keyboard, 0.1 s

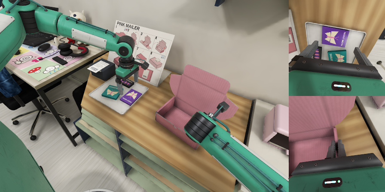R 271 508 335, 51 73 46, 72 -5 -69, 8. L -72 480 567, 1 100 0, -57 0 -82, 110. Base. Camera 575, 1 70 72, 100 -1 0

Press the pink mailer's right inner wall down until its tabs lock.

R> a1 f3 w1 x4
